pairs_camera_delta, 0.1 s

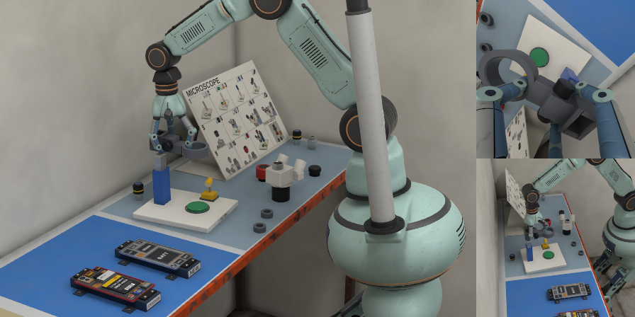R -178 -33 2087, 5 94 34, -91 -10 41, 53, tips 0 -49 146, 22 13 145, -24 13 145. Base. Camera 1683, -1 -93 -37

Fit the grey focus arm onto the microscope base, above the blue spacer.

position x=-1 y=+4 z=-1 rotation rx=-0.6 ry=+0.0 rz=-1.4 grip=-15 thumb thumb_x=+0 thumb_y=+30 thumb_z=-7 index index_x=-29 index_y=-20 index_z=-19 middle middle_x=+30 middle_y=-17 middle_z=-17 | base forward=+0 left=+0 turn_left=+0.0
